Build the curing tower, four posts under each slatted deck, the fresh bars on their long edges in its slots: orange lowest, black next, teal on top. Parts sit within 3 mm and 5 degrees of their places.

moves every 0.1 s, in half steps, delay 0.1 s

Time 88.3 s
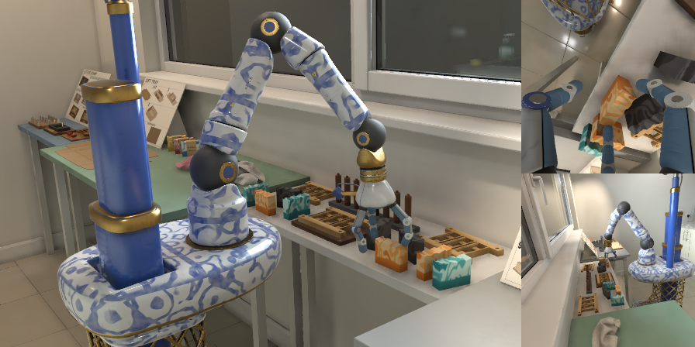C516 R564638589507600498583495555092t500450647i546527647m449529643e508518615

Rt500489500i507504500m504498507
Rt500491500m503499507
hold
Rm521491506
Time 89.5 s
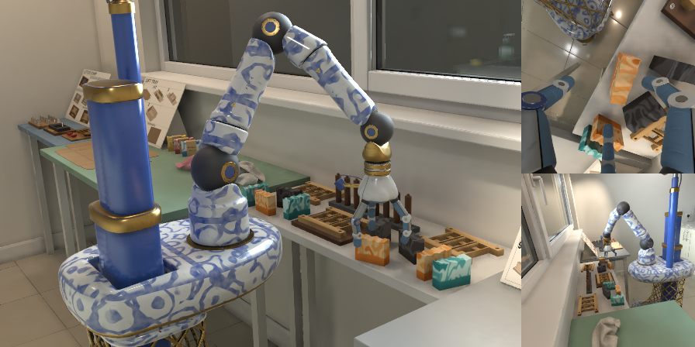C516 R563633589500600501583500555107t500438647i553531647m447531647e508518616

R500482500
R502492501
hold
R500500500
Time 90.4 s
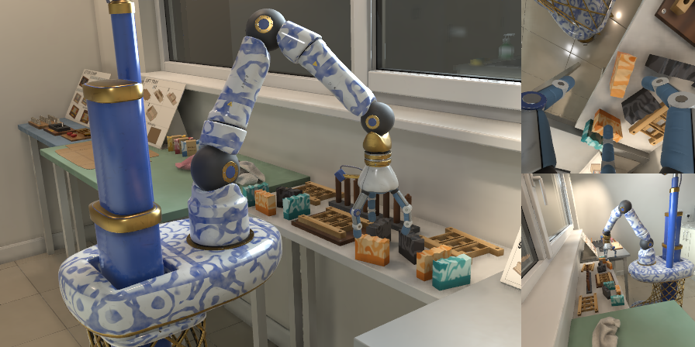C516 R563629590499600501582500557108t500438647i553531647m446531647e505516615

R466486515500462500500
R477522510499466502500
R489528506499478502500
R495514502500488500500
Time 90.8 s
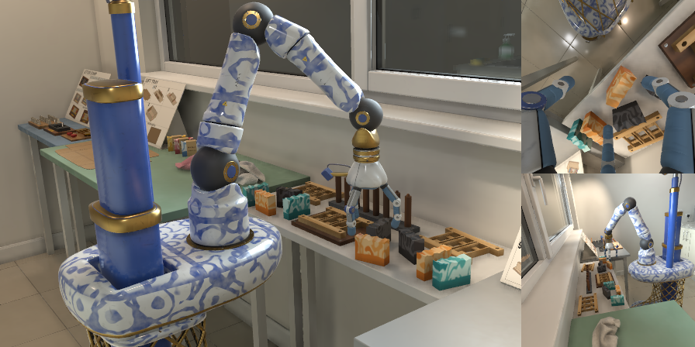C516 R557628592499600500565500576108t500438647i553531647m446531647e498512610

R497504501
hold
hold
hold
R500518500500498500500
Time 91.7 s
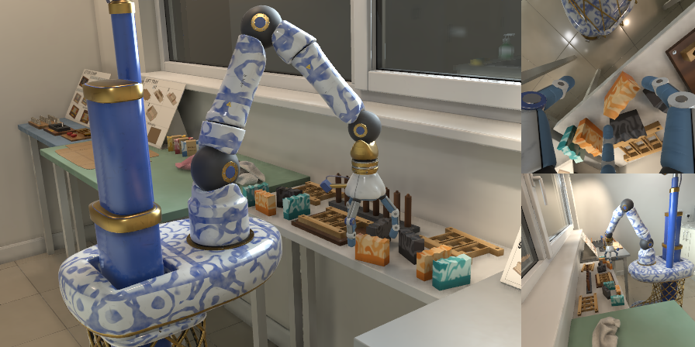C516 R557635593499600501562500578108t500438647i553531647m446531647e503515612

R499526497t500511500i490494500m510494500
R498518499t500501500i497498500m503499500
R500510500t500504500i492495500m508496500
R500504500t500509499i486492499m514492499
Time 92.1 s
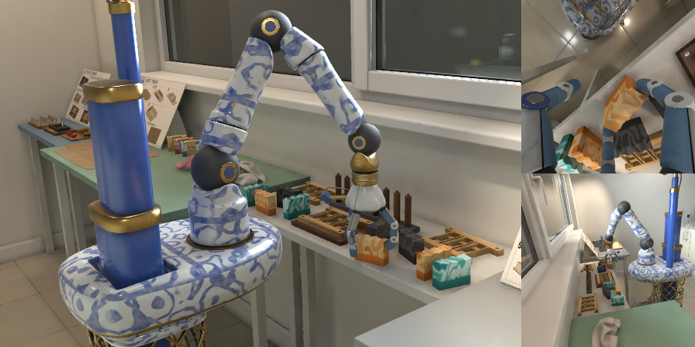C516 R557641592499600501562500578091t500447647i546527647m453527647e508517614

R500502500t500514499i481489498m519489498
Rt500511499
Rt500496500i499503500m502502500
hold
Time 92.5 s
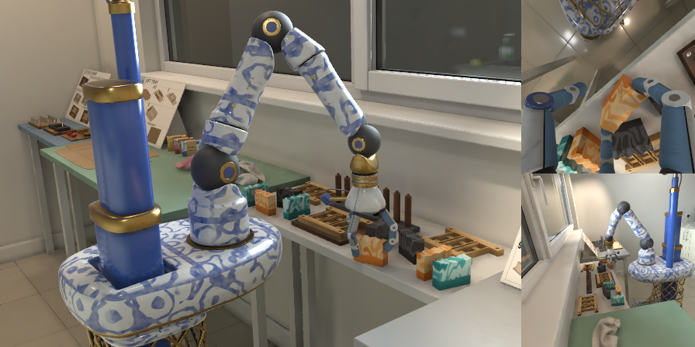C516 R557642593500600501562500578079t500457646i545521647m455522647e508518614

hold
Ri497505500m504504500
hold
Ri496503500m505503500
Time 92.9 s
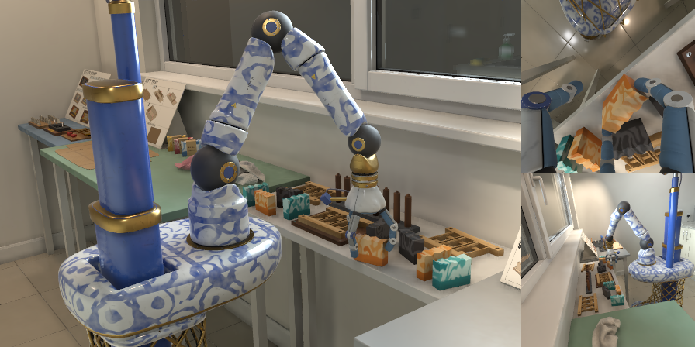C516 R556642592500600501562500578086t500451646i546524647m454524647e508517614

R500496500i495501500
R500478500500498500500m506501500
R501456503500494500500i494500499
R498428510501482498500i494499499m506499499
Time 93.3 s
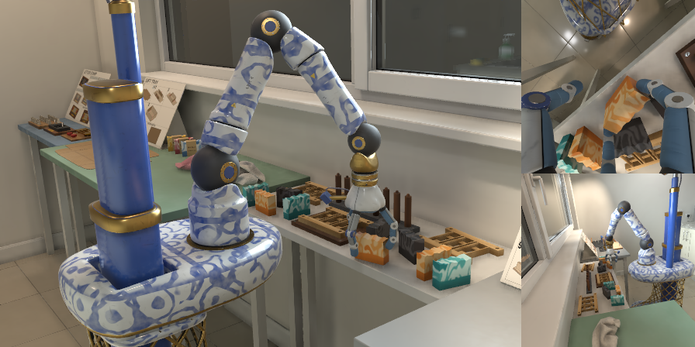C516 R556641592500600501562500578088t500451646i546527647m454527647e507517614

R497410520501466496500i493498499m507498499
R492406542501450496500i493498500m507497499
R492418565501440496500i492498500
R489442590502436494500i492497500m508497500
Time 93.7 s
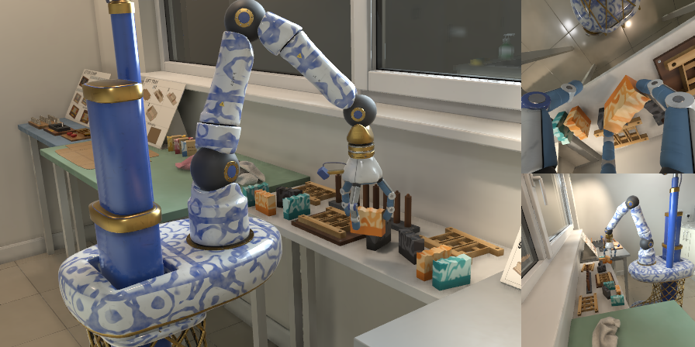C516 R556623597502600502542498591088t500451646i546527646m455527646e491509605

R485468606500436494500i491497500
R483492611500436494500
R484508614500436494500m509498500
R483518611500436494500i490498500
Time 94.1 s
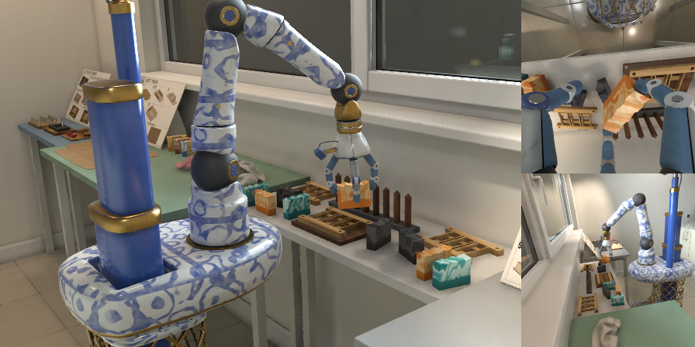C516 R552615618506600503495497600087t500451646i545526646m455526646e483507600

R483526611501438492500m510498500
R486536604501446492500
R486544591500456494500i489497499m511497499e512516563
R491548557501472496500
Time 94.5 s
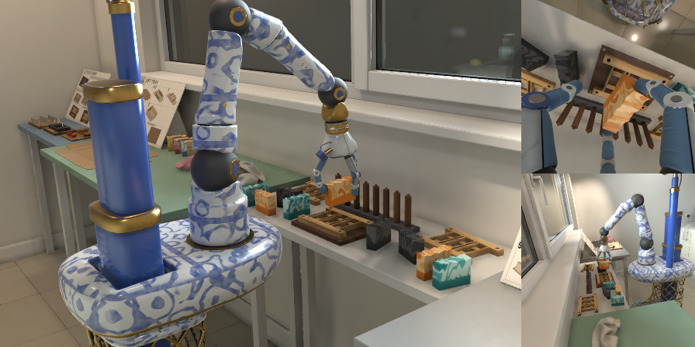C516 R549620641509599506453499588086t500451646i545526647m455526647e485509609

R497544525
R500530504i488497499m511498499
R499514502i488498499m512498499
R500504500
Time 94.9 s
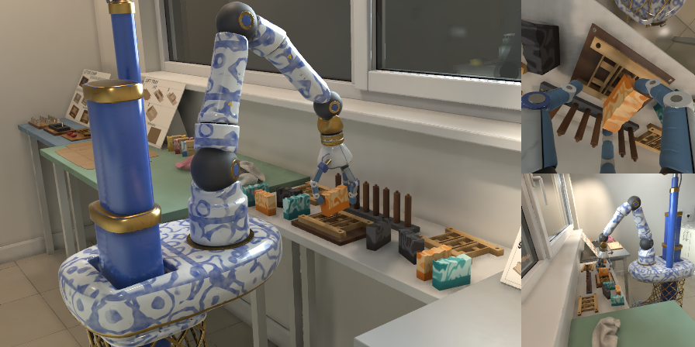C516 R547629649510599507442500582086t500451646i545525647m455525647e488512618

R500500500500500500500i487498499
hold
Ri486498499m513498499
hold
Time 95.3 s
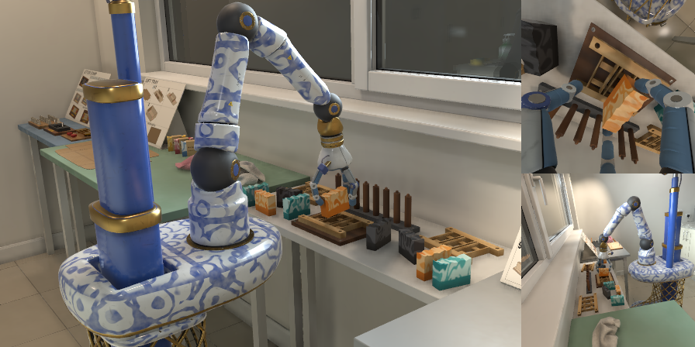C516 R547630649510599507442500582086t500451646i545525647m455525647e488512618

hold
R501510498502498501500i485498498m514498498
R501520496503496503500
R501522496
R501516498m515498498
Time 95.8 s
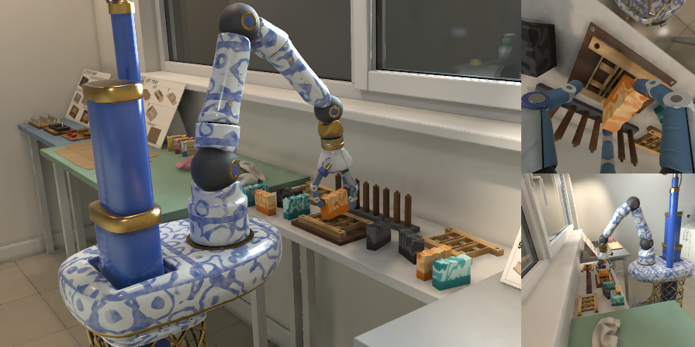C516 R547632649509599508441499581085t500451646i545525647m455525646e490513619

R498510499499500502500i485498498
R497504497499500504500i484499498
R500504500495500509500
R506504502491500512500m516499498
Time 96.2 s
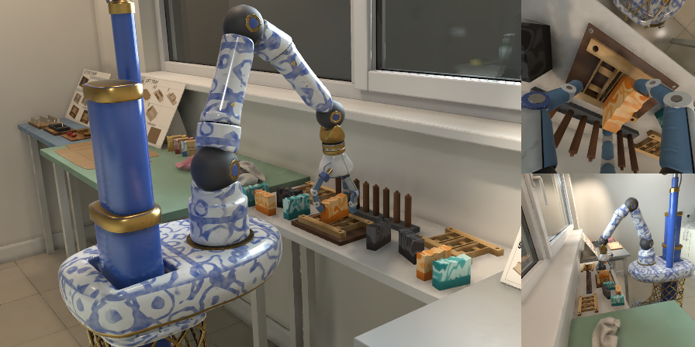C516 R547635649507599508441498581085t500451646i545525646m455525646e492514621

R507504505491500512500i484498498
R507504505494500510500
Rm518498498
R502500501
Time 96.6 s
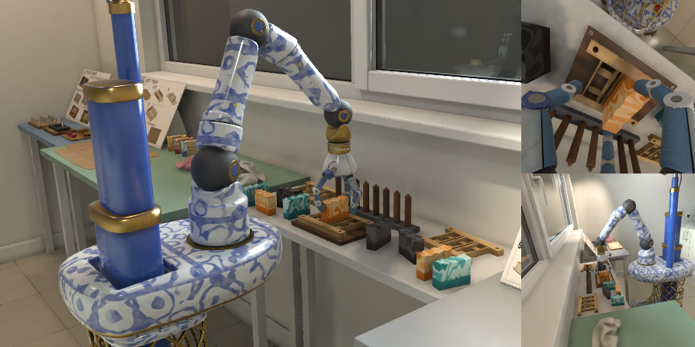C516 R548636649499600502441498581086t500451646i544525646m455526646e495516626

Ri483498498
hold
Rm519497498
hold
Ri482497498
Rm520497498
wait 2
Rm521497498
R500502500i481497498
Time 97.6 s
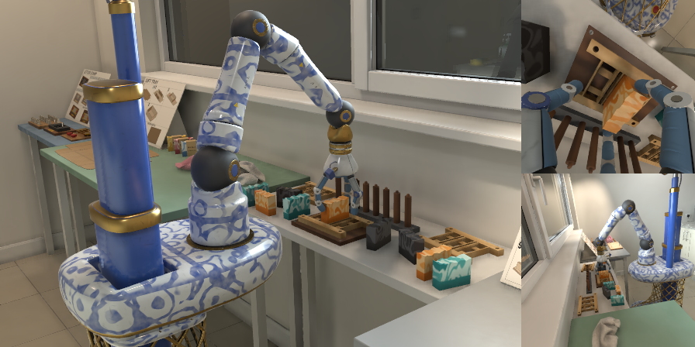C516 R548636649498600502441498581086t500451646i544525646m455526646e495517626

R500504500t500496500i484499499m519498499
R500504500500502500500t500491500i489502500m513502500
Rt500486500i495506501m507506501
Rt500487500i499507501m502507502
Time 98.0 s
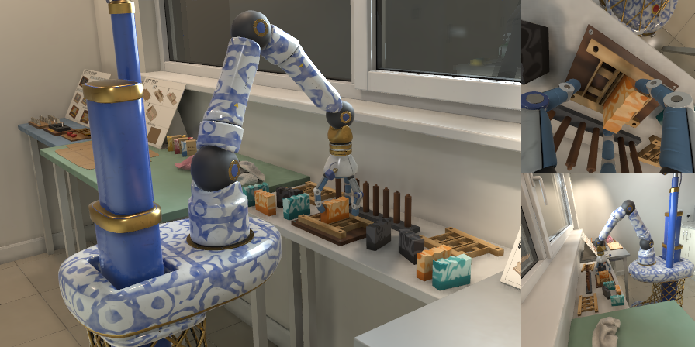C516 R548637649498600502442498581090t500445646i546527647m456527647e496517626

Ri501507501m500507501
R498502499i502506500m498505501
Ri503505500m497505500
Ri506502499m496505499
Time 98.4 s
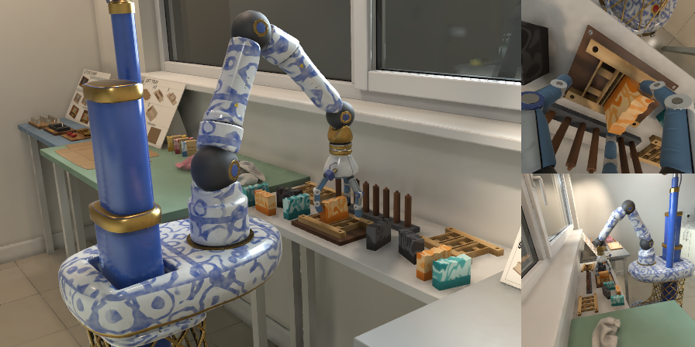C516 R548637649498600502442498581105t500435646i547534648m454534648e496517626

Ri508499499m493500499
Ri508497499m492497499
Rm493496499
hold
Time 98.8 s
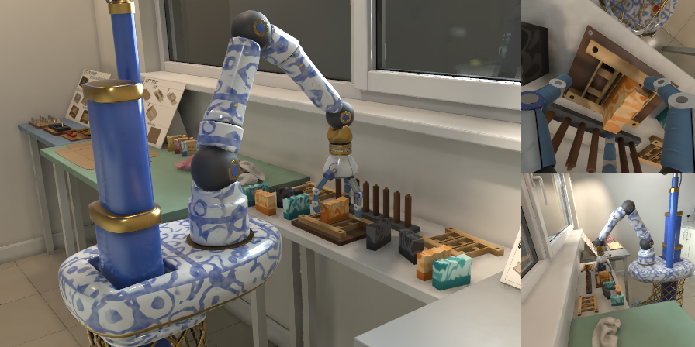C516 R548637649498600502442498581114t500434646i555534647m446534648e496517626

R500496500
R500472500
R494448504500502500500
R469440525500520500500
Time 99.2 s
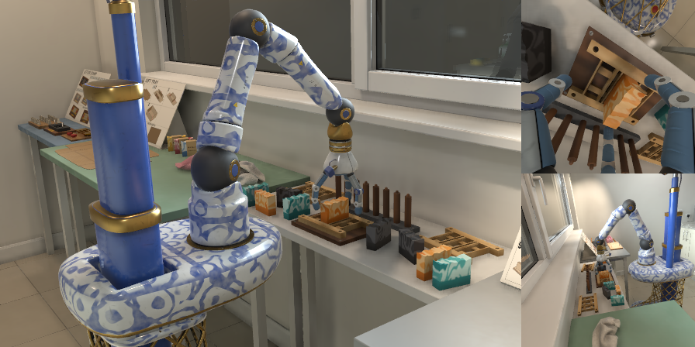C516 R548633649498600502442498581115t500434646i557533647m443533647e495516625

R441446548500542500500t500504500i498499500m502499500
R421460562500560500500i497498500m502498500
R415476564499572502500t500510501i490494501m509494501e449490498
R415488564499576502500t500499500i499500500m500499500e454496508
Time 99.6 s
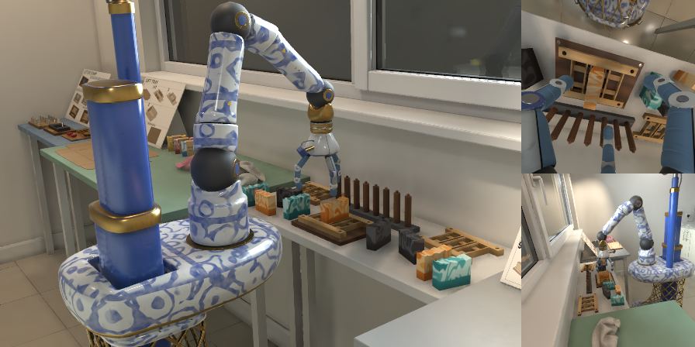C516 R535623659499600502472498596111t500438646i555532647m445532647e484511619

R415492566499578502500t500505501i492496501m508496501
R415494566501578503500t500497499i503502499m498501499
R415496566502578501500
R415498566500578500500
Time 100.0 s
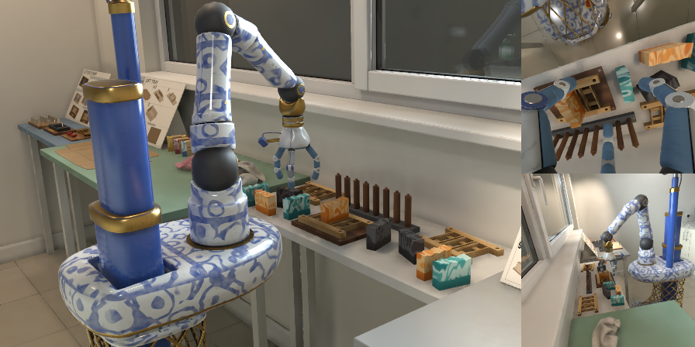C516 R516621673499600501529499596102t500440647i550529647m449529647e475511621

R415500566500578500500t500499500i502501500
R415508566502576501500m499501500
R416516562502570501500e450522536
R437528546502548501500e458524537
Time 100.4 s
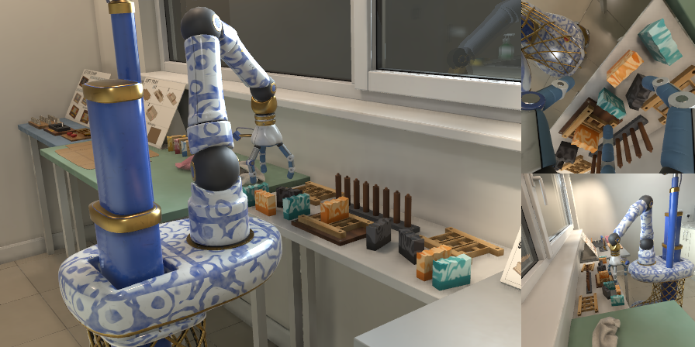C516 R498622686501600499575500566108t500438646i554531647m447531647e466513626

R461536530502524501500e474520533
R482528514e490512522
R493514506501502503500
hold
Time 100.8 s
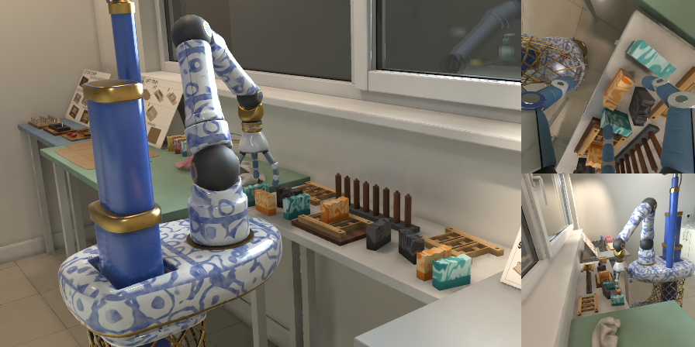C516 R490628691501600499585500552108t500438646i554531647m446531647e460518633

R500502500502500501500
hold
hold
hold
